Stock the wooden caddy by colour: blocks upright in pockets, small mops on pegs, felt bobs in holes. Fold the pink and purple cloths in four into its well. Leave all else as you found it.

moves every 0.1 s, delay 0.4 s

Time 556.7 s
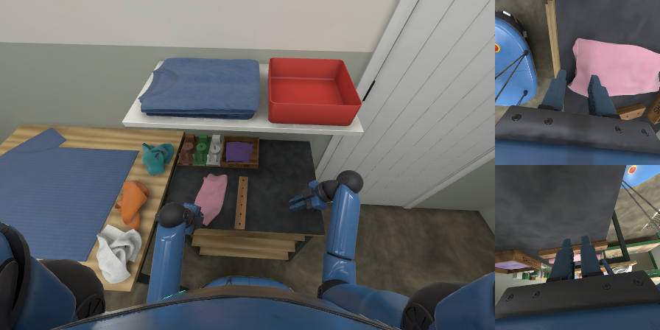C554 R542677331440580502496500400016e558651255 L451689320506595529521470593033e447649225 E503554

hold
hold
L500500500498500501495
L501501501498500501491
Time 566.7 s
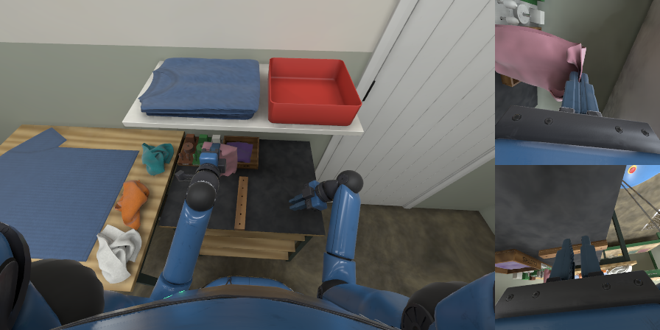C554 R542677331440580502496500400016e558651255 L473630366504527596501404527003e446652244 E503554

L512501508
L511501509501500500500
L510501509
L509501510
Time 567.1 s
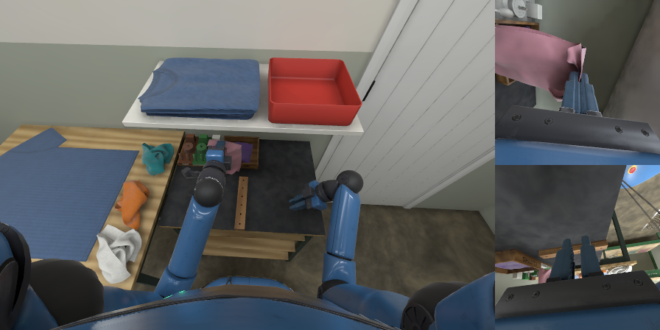C554 R542677331440580502496500400016e558651255 L478630369503526597501403526003e448652248 E503554

L507502511
L506502512
L505502512
L504502512
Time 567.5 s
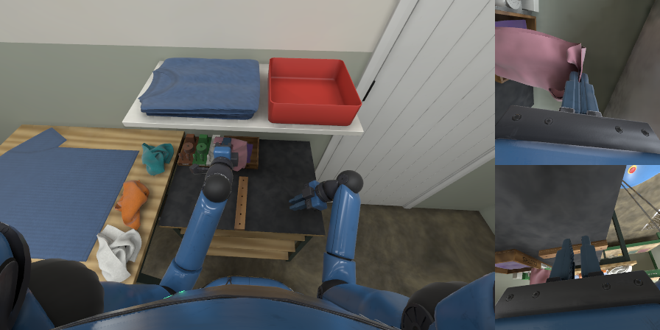C554 R542677331440580502496500400016e558651255 L482630373503525597501403525003e449652252 E503554

L503502511
L502502509
L502502507
L501501506
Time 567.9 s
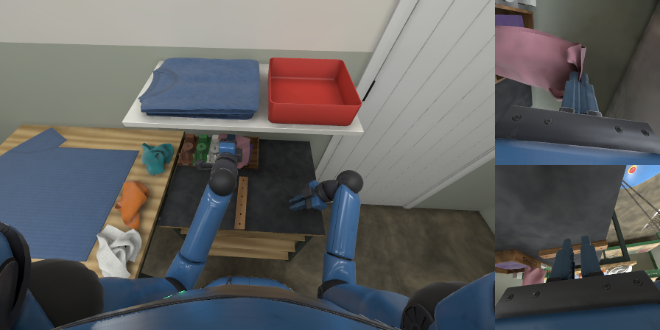C554 R542677331440580502496500400016e558651255 L485631378503525597501403525003e452652256 E503554

L501501504
hold
hold
L500499500
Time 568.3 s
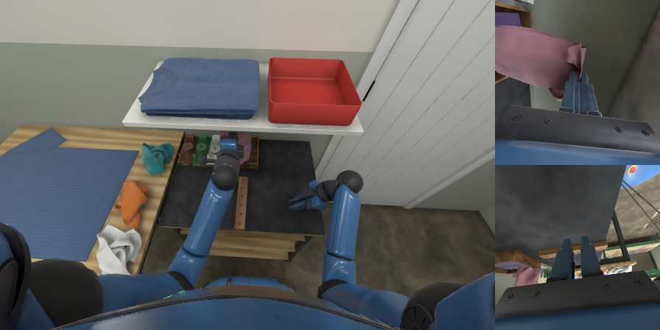C554 R542677331440580502496500400016e558651255 L486632382503525597501403525003e453651260 E503554

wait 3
L500500501
L500501503
L500503506
L500504507499500500500
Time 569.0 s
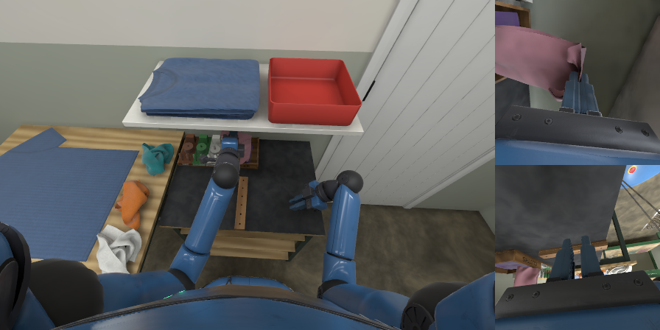C554 R542677331440580502496500400016e558651255 L486633383503525597501403525003e453651261 E503554

L500504508
L500504509499500500500
L501505510
L501505509499500500500
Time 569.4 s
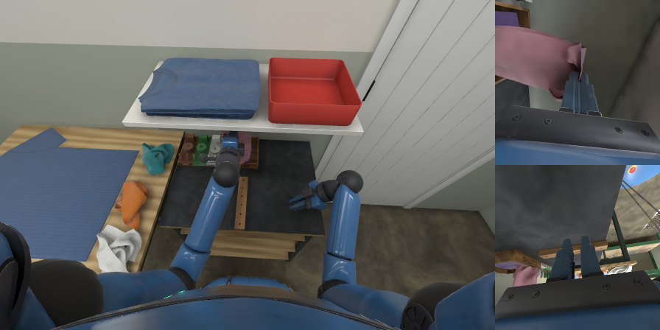C554 R542677331440580502496500400016e558651255 L486634385503525597501403525003e454651261 E503554

L500505509498500500500
L500505509
L501506509498500500500
L501506509498500500500
